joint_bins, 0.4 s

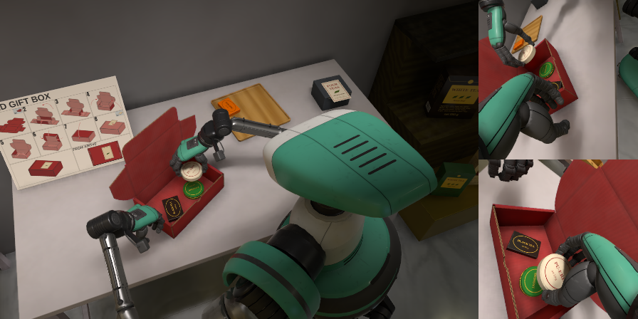R joints 47 29 -40 107 48 -79 3, 508 -44 127, 0 0 -100, 69 72 0, 62, tips 16 8 125, 21 85 126, 4 85 125, -12 79 122, -27 81 109. L joints 37 50 -26 106 89 -86 -52, 445 192 123, 1 0 -100, -6 100 0, 28, tips 15 -25 124, 21 -68 125, 4 -69 126, -13 -69 122, -27 -70 109. Torso joints 247. Base. Camera -86 480 1174, 38 -49 -78, -78 -62 1

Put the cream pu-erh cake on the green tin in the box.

123 128 126 125 125 135 126 124 128 128 128 128 128 128 128 128 128 128 128 128 128 128 128 128 128 128 128 128 128 128 74 128 128 128 128 128 128 128 128 128 128 128 128 128 128 128 128 128 128 128
